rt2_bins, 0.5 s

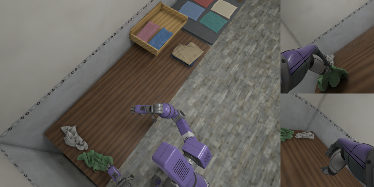R 560 -170 312, 24 12 -97, 86 43 26, 40, tips 15 19 124, 21 74 125, 4 74 125, -13 75 121. L 488 248 132, 59 -6 -81, -80 8 -59, 0, tips 13 -39 125, 22 -49 125, 6 -50 126, -12 -46 122. Base. Camera 312 140 1583, 24 -33 -91, -79 -62 2

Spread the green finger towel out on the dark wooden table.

0 123 136 120 133 119 130 123 128 124 128 128 132 128 128 132 128 128 132 128 141 125 159 128 124 125 254 128 128 128 128 128 128 128 128 128 128 128 128 128 128 128
